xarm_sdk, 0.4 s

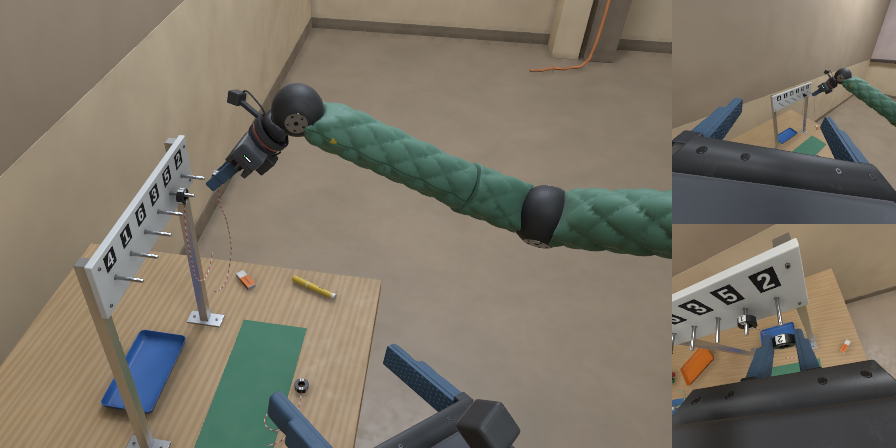R 1049 -402 433, 71 15 -69, 7 -99 -14, 29. L 682 144 669, 80 -60 -7, -60 -76 -26, 110. Camera 617 432 1077, 19 -75 -63, -97 -25 0
right.set_servo_cartesian([1048.7, -402.3, 432.9, -168.8, -45.4, -3.8])
right.set_gripper_position(223)
left.set_servo_cartesian([681.7, 143.8, 669.2, -105.4, -74.4, -112.3])
left.set_gripper_position(850)

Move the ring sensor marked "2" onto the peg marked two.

right.set_servo_cartesian([1052.4, -402.2, 432.2, -168.8, -45.4, -3.8])
right.set_gripper_position(181)
left.set_servo_cartesian([681.9, 144.0, 669.1, -105.3, -74.4, -112.3])
